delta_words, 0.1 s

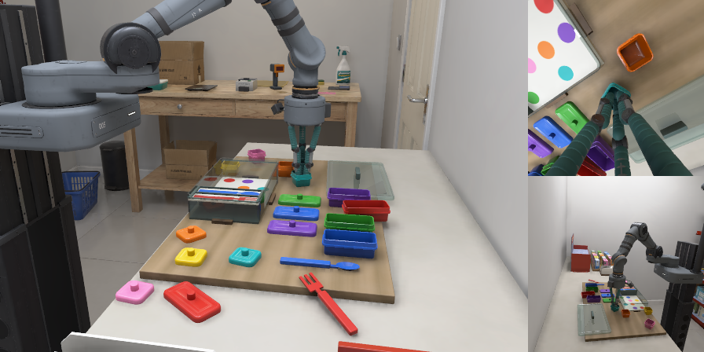R 98 363 1071, -1 100 0, 0 0 100, 13. Base. Camera 409, 0 33 95, 100 0 0

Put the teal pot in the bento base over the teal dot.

R right 0 tipaway 0 open 4 B500500500
